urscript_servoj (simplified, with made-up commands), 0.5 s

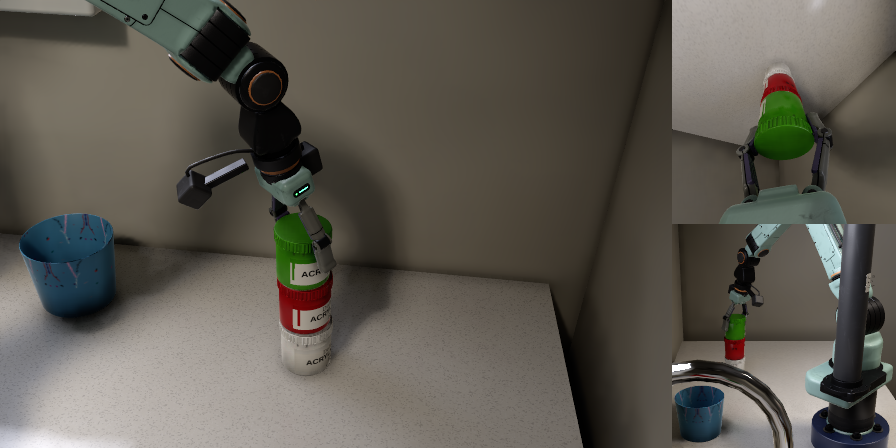R joints 10 30 -1 105 -4 29 -8, 431 -65 1070, 27 0 -96, 0 100 0, 56. Camera 77 -553 1487, 53 65 -54, 79 -62 2
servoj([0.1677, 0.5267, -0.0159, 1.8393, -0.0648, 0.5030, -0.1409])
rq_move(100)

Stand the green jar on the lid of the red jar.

servoj([0.1673, 0.5290, -0.0160, 1.8394, -0.0644, 0.5014, -0.1410])
rq_move(0)
